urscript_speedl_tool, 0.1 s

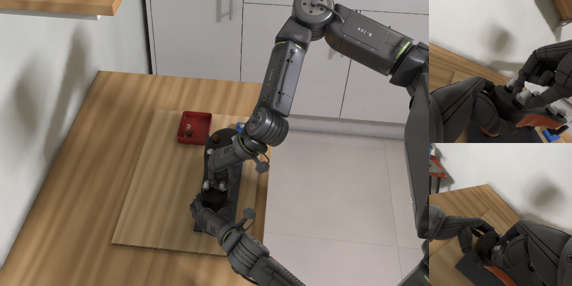R 16 962 885, 1 100 -1, -100 1 8, 6, tips 11 26 104, 13 51 105, 5 38 53, -8 34 48, -18 34 44. L 0 1011 883, 14 26 96, 99 0 -15, 59, tips 13 -5 105, 17 -77 106, 4 -76 105, -10 -75 102, -23 -73 92. Base. Camera 1118, 0 68 73, 100 0 0

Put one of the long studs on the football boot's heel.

speedl(in_tool([0.000, 0.004, -0.001, 0.04, 0.00, 2.08]), a=5) # right
rq_move(255) # right
set_thumb([0.000, 0.000, 0.000]) # right
set_index([0.000, 0.000, 0.000]) # right
set_middle([0.000, 0.000, 0.000]) # right
set_ring([0.000, 0.000, 0.000]) # right
set_little([0.000, 0.000, 0.000]) # right
speedl(in_tool([0.000, 0.001, -0.003, 0.00, 0.00, 0.00]), a=5) # left
rq_move(115) # left
set_thumb([0.000, 0.000, 0.000]) # left
set_index([0.000, 0.000, 0.000]) # left
set_middle([0.000, 0.000, 0.000]) # left
set_ring([0.000, 0.000, 0.000]) # left
set_little([0.000, 0.000, 0.000]) # left
set_base([0.000, 0.000, 0.00])
